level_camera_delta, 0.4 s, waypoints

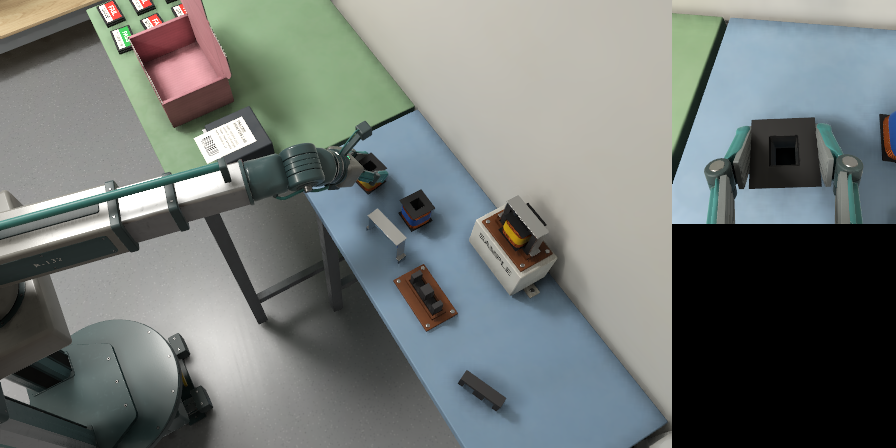R 30 1010 676, 57 69 45, 62 0 -78, 51. Camera 1060, -4 88 47, 100 4 0

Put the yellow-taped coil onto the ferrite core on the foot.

R502471495500500500490
